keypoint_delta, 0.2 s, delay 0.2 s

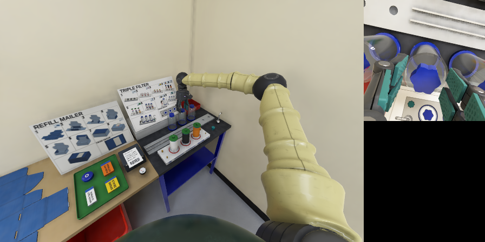R 4 518 795, 0 100 0, -84 0 -55, 56. Base. Head -16 39. Camera 1465, 0 63 78, 100 0 0

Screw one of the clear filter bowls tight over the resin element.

R499502500474500483524500516 B500500500
